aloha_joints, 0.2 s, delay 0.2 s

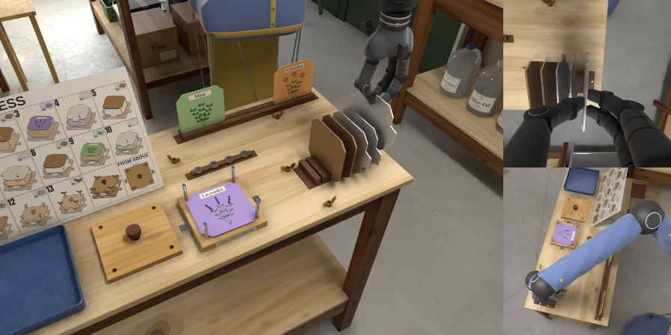R joints 123 0 -119 79 -66 38 64, 820 152 1054, 0 3 -100, -25 97 3, 0, tips 0 -13 175, 15 7 177, -15 7 177. Torso joints 603. Base. Camera 1572 -300 1626, -70 14 -70, 20 98 0
[2.146, 0.005, -2.074, 1.383, -1.159, 0.658, 1.121, 0.00, 0.000, -0.013, 0.175, 0.015, 0.007, 0.177, -0.015, 0.007, 0.177, 0.603, 0.000, 0.000, 0.000]

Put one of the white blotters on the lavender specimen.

[2.237, 0.082, -2.056, 1.336, -1.175, 0.814, 1.035, 0.00, 0.000, -0.002, 0.170, 0.015, 0.000, 0.174, -0.015, -0.003, 0.173, 0.603, 0.000, 0.000, 0.000]
